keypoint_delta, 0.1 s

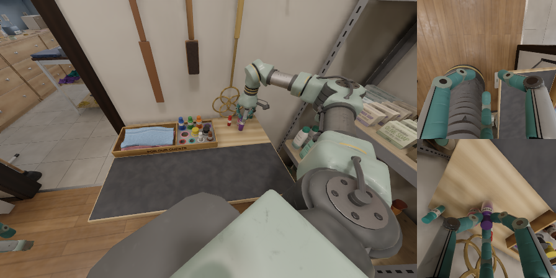R 186 450 590, -1 100 7, -95 1 -30, 17, tips 0 -16 147, 14 9 147, -15 8 146. L -458 400 41, -11 98 14, -58 -18 80, 48, tips 0 32 147, 27 -16 147, -28 -16 147. Base. Head -36 46. Camera 545, 0 72 69, 100 0 0

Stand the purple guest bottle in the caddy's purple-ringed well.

R499480499486499496514499505t500507497i491495495m507496497 L500500500497499503503501496t500500500i500500500m501501500 B500500500
